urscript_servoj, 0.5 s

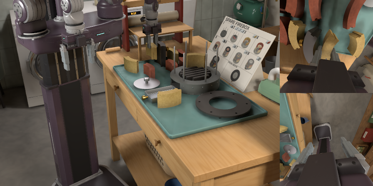R joints -13 5 26 124 0 26 13, 325 -125 304, 0 0 -100, 0 -100 0, 94. L joints 109 41 29 103 0 7 -123, -50 506 131, 0 0 -100, -24 -97 0, 31. Torso joints 916. Base. Camera 1483 -661 792, -74 51 -45, 59 81 -4
servoj([-0.2298, 0.0891, 0.4492, 2.1574, -0.0016, 0.4474, 0.2313]) # right
rq_move(0) # right
servoj([1.9048, 0.7237, 0.4997, 1.7956, 0.0016, 0.1199, -2.1529]) # left
rq_move(171) # left
set_torso([0.916])
set_base([0.000, 0.000, 0.0000])

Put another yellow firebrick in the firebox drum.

servoj([-0.2292, 0.0895, 0.4494, 2.1573, 0.0001, 0.4467, 0.2291]) # right
servoj([1.9048, 0.6598, 0.4836, 1.8332, 0.0020, 0.1643, -2.1533]) # left
rq_move(255) # left
set_base([0.000, 0.000, -0.0001])
